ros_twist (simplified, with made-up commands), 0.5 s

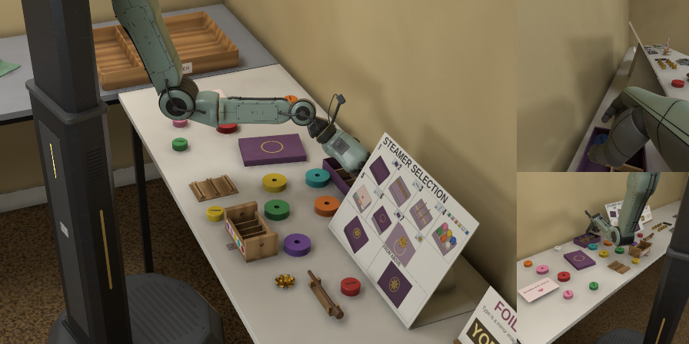R 565 -461 75, 65 -15 -74, -22 -98 0, 32, tips 19 21 149, 19 91 150, 8 53 90, -13 48 80. Base. Camera -875 -1869 1390, 49 67 -55, 80 -59 0

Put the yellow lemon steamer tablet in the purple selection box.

twist: {linear: {x: -0.154, y: 0.055, z: 0.084}, angular: {x: 0.01, y: 0.04, z: -0.07}}
gripper: {position: 0.038}
thumb: {thumb_x: 0.000, thumb_y: -0.003, thumb_z: 0.000}
index: {index_x: 0.000, index_y: 0.003, index_z: 0.000}
middle: {middle_x: 0.000, middle_y: 0.000, middle_z: 0.000}
ring: {ring_x: 0.000, ring_y: 0.000, ring_z: 0.000}
cmd_vel: {linear: {x: 0.000, y: 0.000}, angular: {z: 0.000}}
